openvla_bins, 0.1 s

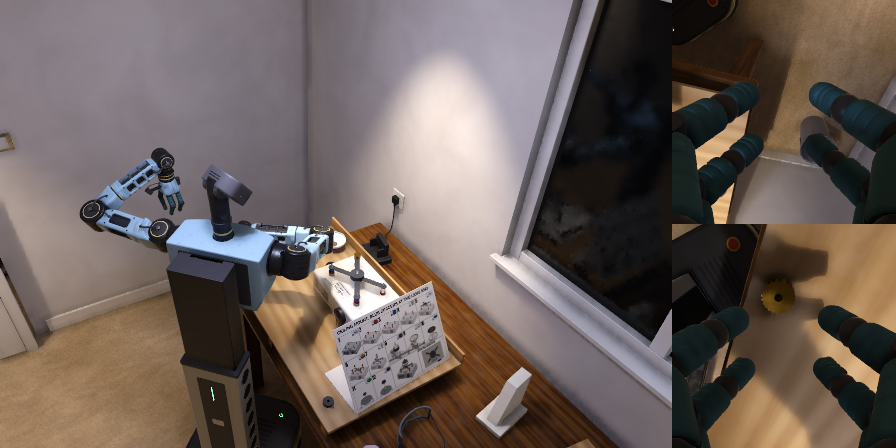R -360 207 2129, -3 80 60, 63 -46 63, 39, tips 18 -28 131, 19 28 131, -19 27 131, -19 -27 131. L -647 -64 2068, -3 80 60, -70 -44 56, 28, tips 19 22 131, 19 -22 131, -19 -21 131, -19 21 131. Base. Camera 1607, 3 -80 -60

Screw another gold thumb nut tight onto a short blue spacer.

128 134 131 128 128 128 90 128 128 128 128 128 128 128 128 128 128 128 128 128 128 128 128 128 128 64 128 128 128 128 128 128 128 128 128 128 128 128 128 128 128
